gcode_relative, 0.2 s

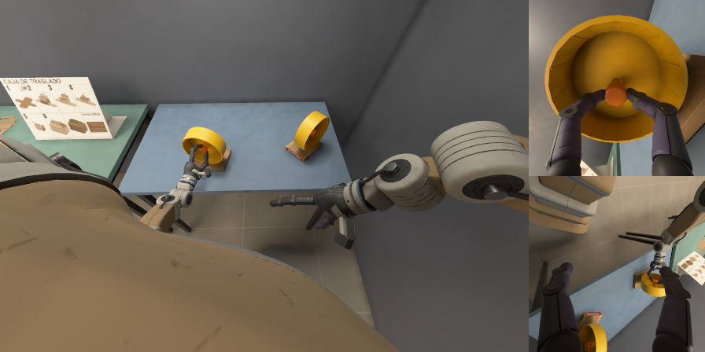R 254 30 299, -16 52 -84, -20 81 55, 126, tips 0 -74 146, 0 74 147. L 414 514 126, 96 29 3, 11 -26 -96, 24, tips 0 19 146, 0 -21 146. Base. Camera 77 34 721, 48 25 -84, 46 -89 0

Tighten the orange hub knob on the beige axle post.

T2 G91 G1 X0.5 Y0.5 Z0.4 A21.7 B6.7 C1.6 S9.2
